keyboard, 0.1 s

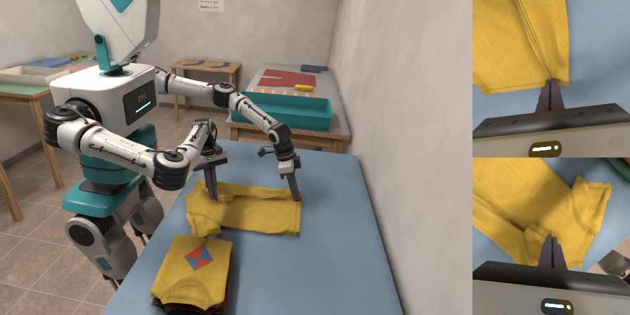R -65 664 903, 13 98 -16, -90 5 -44, 3. L 243 666 915, 32 94 -7, 21 0 98, 2. Base. Camera 691, 1 49 87, 100 -3 0

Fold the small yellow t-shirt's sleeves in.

R> a1 f1 s3 x1 L> a1 s2 x1
